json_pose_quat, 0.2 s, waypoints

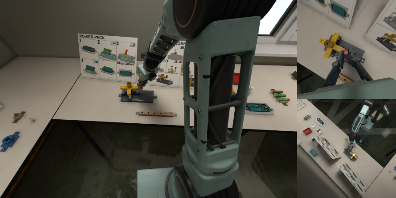R 551 134 914, 33 22 -92, 56 -83 0, 19. Base. Camera -3 130 1427, 65 -4 -76, -6 -100 0
{"arm": {"position": [0.551, 0.134, 0.914], "rotation": [0.060, -0.936, -0.288, -0.193], "gripper": 0.019}, "base": [0.000, 0.000, 0.000]}

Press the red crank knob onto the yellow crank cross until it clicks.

{"arm": {"position": [0.549, 0.134, 0.914], "rotation": [0.062, -0.936, -0.292, -0.189], "gripper": 0.000}}
